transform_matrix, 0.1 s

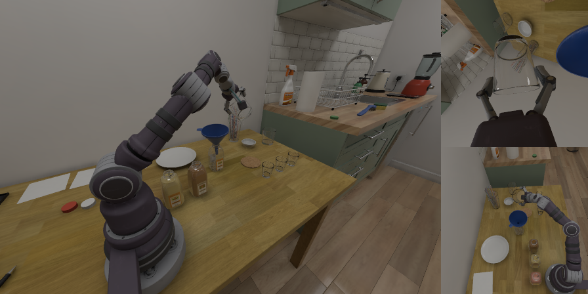R 404 214 1035, 67 46 -58, -69 8 -72, 76. Camera 47 -262 1155, 45 76 -47, 86 -51 0
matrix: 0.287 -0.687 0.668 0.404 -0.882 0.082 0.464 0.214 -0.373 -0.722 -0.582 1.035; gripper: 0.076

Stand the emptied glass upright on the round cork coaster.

matrix: 0.007 -0.722 0.692 0.423 -0.806 0.406 0.431 0.203 -0.592 -0.561 -0.579 1.011; gripper: 0.060
